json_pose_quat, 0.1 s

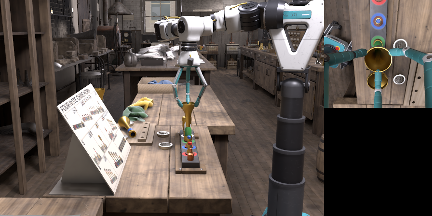R 422 -325 187, 0 0 -100, -4 -100 0, 49, tips 0 -31 199, 27 16 199, -26 15 199. Base. Camera 1663 237 471, -86 -47 -22, -48 88 -1
{"arm": {"position": [0.422, -0.325, 0.187], "rotation": [0.001, 1.000, -0.018, 0.000], "gripper": 0.049, "thumb": [0.000, -0.031, 0.199], "index": [0.027, 0.016, 0.199], "middle": [-0.026, 0.015, 0.199]}, "base": [0.000, 0.000, 0.000]}

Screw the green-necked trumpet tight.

{"arm": {"position": [0.422, -0.324, 0.187], "rotation": [0.001, 0.997, -0.081, -0.001], "gripper": 0.034, "thumb": [0.000, -0.009, 0.193], "index": [0.001, -0.002, 0.190], "middle": [-0.001, -0.001, 0.190]}}
